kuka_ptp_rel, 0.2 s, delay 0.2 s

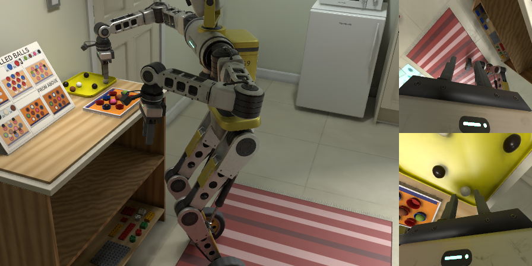R joints 86 76 -97 94 88 -80 11, 416 -437 61, 0 0 -100, 13 -99 0, 38. L joints 85 88 -78 129 -90 91 -136, 330 349 154, 10 1 -99, 6 -100 0, 42. Torso joints 378. Base. Camera 497 1597 851, -23 -85 -48, -97 24 4

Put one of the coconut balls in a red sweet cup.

R: PTP_REL {A1 -1.75, A2 -0.54, A3 -0.52, A4 -0.57, A5 -0.53, A6 2.19, A7 0.10}
